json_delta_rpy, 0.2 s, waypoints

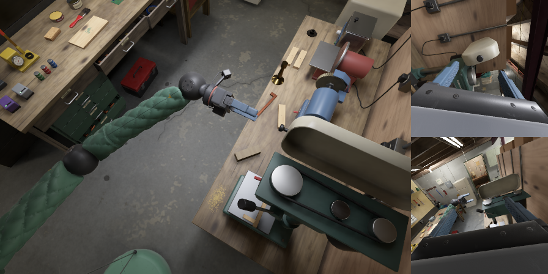R 340 -496 810, 100 -5 -7, -6 -99 -15, 110. L 916 -360 624, -11 -99 -1, -40 4 92, 90. Camera 569 -369 1204, 36 17 -92, 39 -92 -2

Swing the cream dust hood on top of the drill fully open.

{"right": {"position": {"x": -0.9, "y": -2.5, "z": 0.0}, "rotation": {"roll": 0.1, "pitch": 0.0, "yaw": 0.0}}, "left": {"position": {"x": 1.2, "y": 18.2, "z": 0.0}, "rotation": {"roll": -0.3, "pitch": -0.4, "yaw": -0.3}}}
